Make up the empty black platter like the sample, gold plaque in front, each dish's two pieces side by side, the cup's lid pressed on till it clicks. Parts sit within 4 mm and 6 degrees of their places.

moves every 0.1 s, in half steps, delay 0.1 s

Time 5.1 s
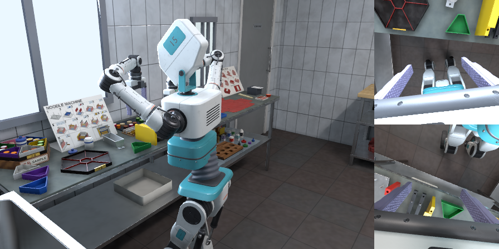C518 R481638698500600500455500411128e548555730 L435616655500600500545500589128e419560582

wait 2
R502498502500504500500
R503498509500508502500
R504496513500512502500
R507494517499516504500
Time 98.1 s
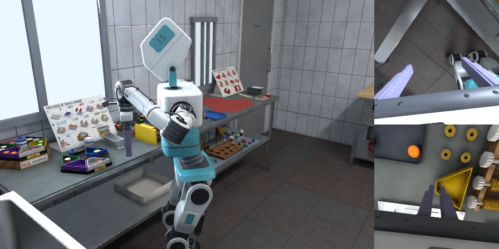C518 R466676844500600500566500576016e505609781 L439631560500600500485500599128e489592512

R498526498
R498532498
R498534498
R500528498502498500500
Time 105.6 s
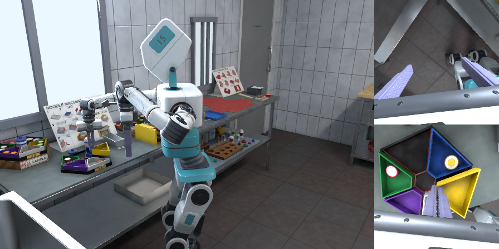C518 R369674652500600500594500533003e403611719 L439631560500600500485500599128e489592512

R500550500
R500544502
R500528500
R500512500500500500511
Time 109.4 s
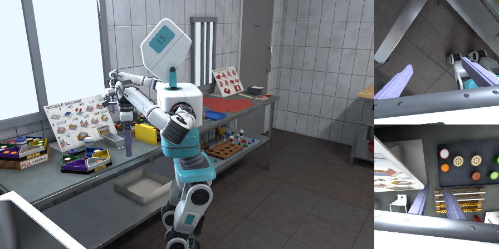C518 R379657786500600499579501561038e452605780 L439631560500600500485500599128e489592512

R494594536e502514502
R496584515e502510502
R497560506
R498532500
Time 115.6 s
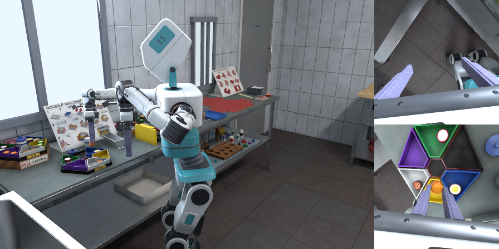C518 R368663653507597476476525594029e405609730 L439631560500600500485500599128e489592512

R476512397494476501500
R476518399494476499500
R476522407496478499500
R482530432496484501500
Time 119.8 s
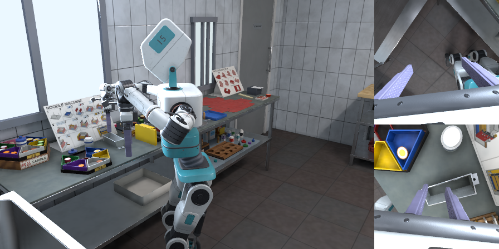C518 R382665716503599485479515596044e440609774 L439631560500600500485500599128e489592512

R525502607506508501500
R525500607506510501500
R526500605506510501500
R526502605506508499500
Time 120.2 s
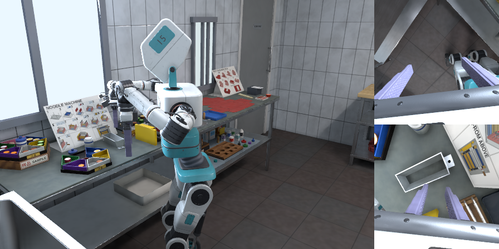C518 R388665740501599488485512598044e456606781 L439631560500600500485500599128e489592512

R525502607506508499500
R525500607506510501500
R525500607506510501500
R525502607506508499500
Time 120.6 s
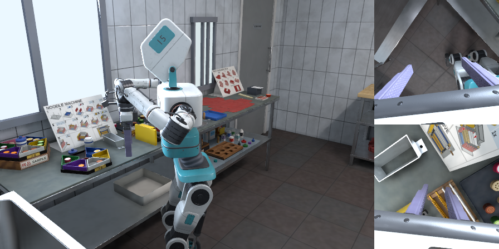C518 R393665763500600492492508599044e467604784 L439631560500600500485500599128e489592512

R525502607506508499500
R527502608506508499500
R528506606506508501500e526500504
R526512605506510501500e518504503
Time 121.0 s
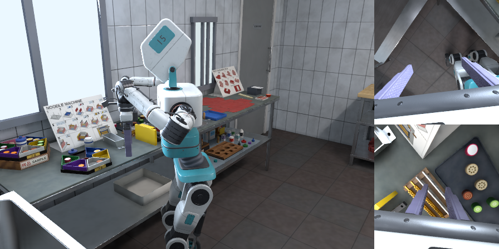C518 R399666787500600496498504600044e474603785 L439631560500600500485500599128e489592512

R524526601506510501500
R522540591506508499500
R515548561
R505546529504502501500
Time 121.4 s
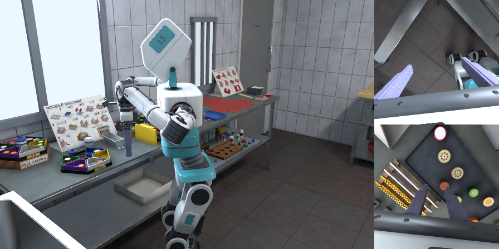C518 R404672808500600499505501600044e475603785 L439631560500600500485500599128e489592512

R502528511
hold
hold
hold
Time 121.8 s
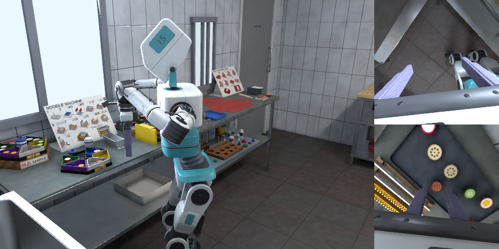C518 R404677810500600500505500600044e475603785 L439631560500600500485500599128e489592512

R500518498
R500536498
R500538500
R500528500
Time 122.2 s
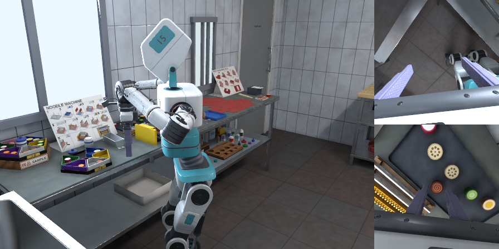C518 R404682810500600500505500600044e474603785 L439631560500600500485500599128e489592512

R502514500
hold
R500500500
R500500500500500500497
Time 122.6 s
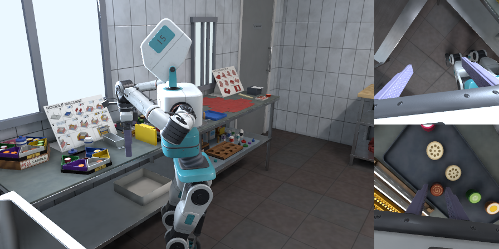C518 R404685810500600500505500600044e474603785 L439631560500600500485500599128e489592512

R500500500500500500496
hold
hold
R500500500500500500497
hold
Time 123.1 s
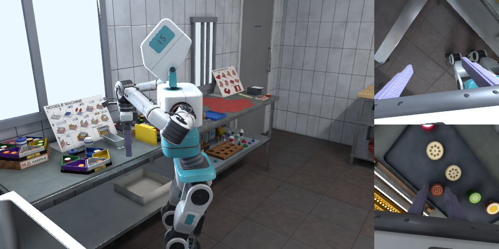C518 R404685810500600500505500600037e474603785 L439631560500600500485500599128e489592512

R500500500500500500497
hold
R500496500
R500478500
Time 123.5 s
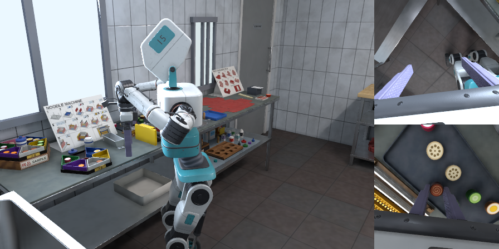C518 R404685810500600500505500600035e474603785 L439631560500600500485500599128e489592512

R498458500
R500448500
R500452500
R500472500
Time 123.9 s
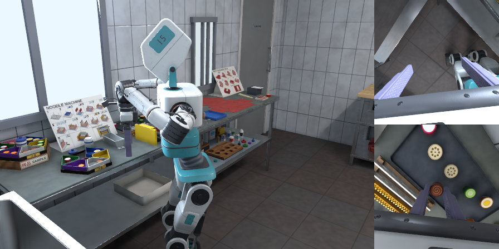C518 R404675810500600500505500600035e475602785 L439631560500600500485500599128e489592512

R500490500
hold
hold
R497480491
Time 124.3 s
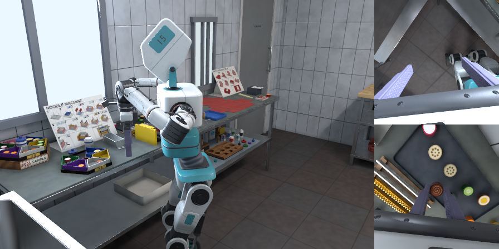C518 R404673810500600500505500600035e476602785 L439631560500600500485500599128e489592512

R495460479498498500500
R490452450496494499500
R484456421496492499500
R481470402496490499500
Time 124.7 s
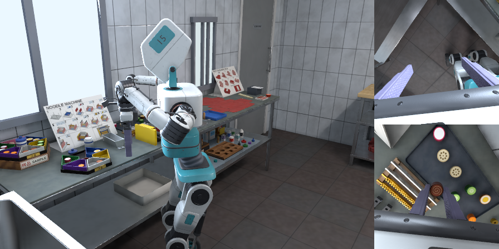C518 R402664799500600498501502600035e476602785 L439631560500600500485500599128e489592512

R482484394494490499500e489508502
R481494392492490499500
R479498391492490501500
R481500392492490499500
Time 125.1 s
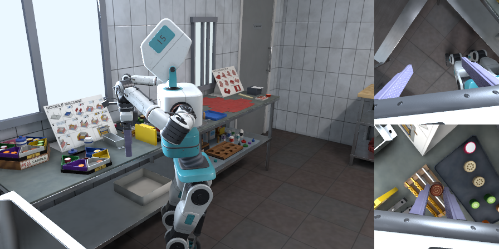C518 R398662776500600494494506600035e473603785 L439631560500600500485500599128e489592512

R481500392492490499500
R479500391492490499500
R479498391492490499500
R481498392492490499500
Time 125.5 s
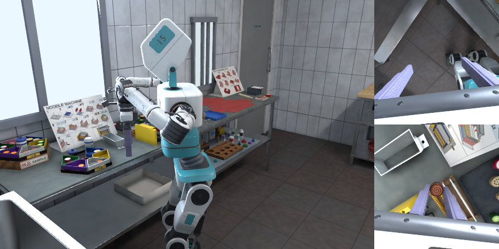C518 R394662752502599490486511598035e463604783 L439631560500600500485500599128e489592512

R480500394492490499500
R480500394492490501500
R481500392494488499500e437506478 Le500500500
R481500392494490499500e430506471
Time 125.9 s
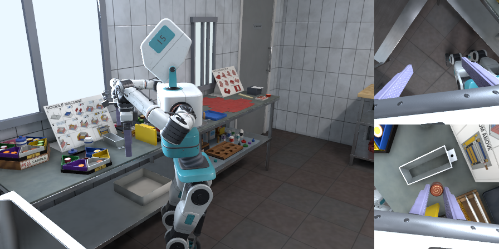C518 R390662728504599485478515596035e450607779 L439631560500600500485500599128e489592512

R481498392492490499500e430506467
R481498392492490499500e431506463
R479498393494490499500
R480500394494490499500
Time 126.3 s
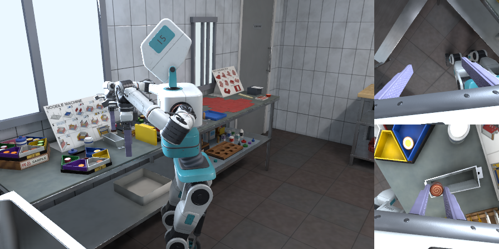C518 R386662704506598481471520594035e434608770 L439631560500600500485500599128e489592512

R480498394492490499500
R480500394492490499500
R481500392494490499500
R481500392494490499500
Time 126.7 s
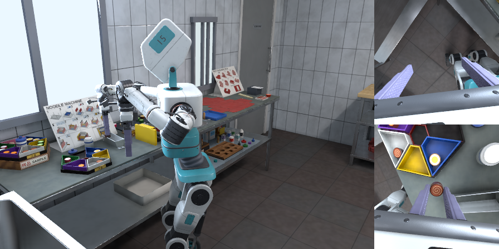C518 R382661681510597477464525590035e419610756 L439631560500600500485500599128e489592512

R480498394494490499500
R480498394492490499500
R482500394492490499500
R482502394494490499500
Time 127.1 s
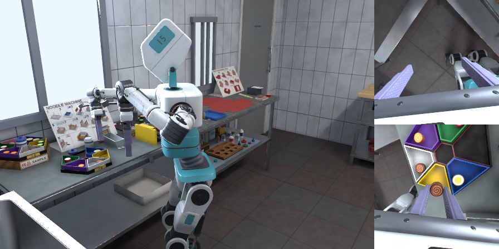C518 R379661657514596474458529586035e408611738 L439631560500600500485500599128e489592512

R480508394494490499500
R482520398494490499500
R485534406494492497500
R488542435496494499500
